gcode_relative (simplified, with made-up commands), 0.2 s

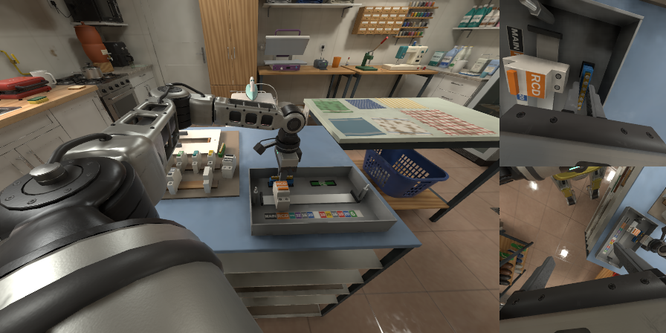R 279 -42 443, 0 0 -100, 0 100 0, 110. L 452 298 40, 0 0 -100, 64 77 0, 15. Base. Head 48 39. Camera 97 64 425, 52 58 -63, 74 -67 0

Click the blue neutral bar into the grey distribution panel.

T2 G91 G1 X0.3 Y0.3 Z-1.8 A0.0 B0.0 C0.0 S0.0
